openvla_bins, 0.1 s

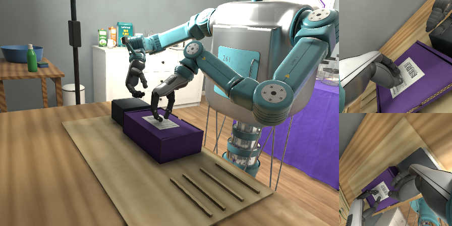R -97 -86 891, 52 56 -65, -52 81 28, 14, tips 15 33 124, 24 61 125, 6 62 125. L -23 9 802, -7 94 33, 81 -14 56, 13, tips 15 -33 124, 22 -61 126, 4 -61 126. Base. Camera 383, 8 -94 -34

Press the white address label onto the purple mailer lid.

123 119 132 128 128 128 36 128 128 128 128 128 128 128 128 128 128 130 129 128 128 128 32 128 128 128 128 128 128 128 128 128 128 128 128
